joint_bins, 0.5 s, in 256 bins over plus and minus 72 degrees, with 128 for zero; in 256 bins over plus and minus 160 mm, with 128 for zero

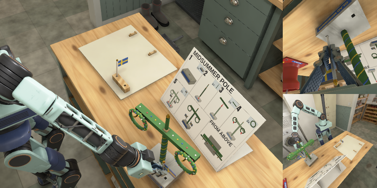R joints 89 50 30 95 17 20 -71, 387 -529 115, 55 -15 -82, 28 96 1, 6. Torso joints 401. Base. Camera 86 -904 1168, 31 53 -79, 87 -49 1

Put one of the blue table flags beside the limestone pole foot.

124 130 126 123 127 130 130 0 128 128 128 128
